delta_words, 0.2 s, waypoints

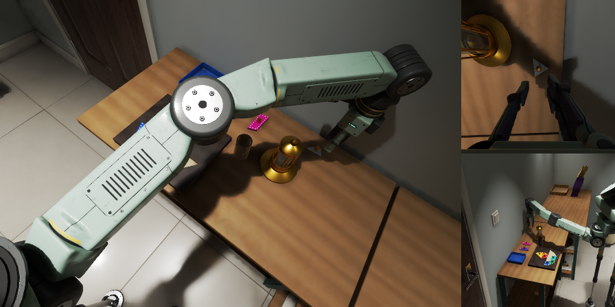R 334 519 329, 0 100 0, 64 0 77, 34. Base. Camera 603, 9 88 47, 99 -10 0

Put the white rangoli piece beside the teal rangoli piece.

R left 4 down 5 away 3 tipaway 0 B500500500
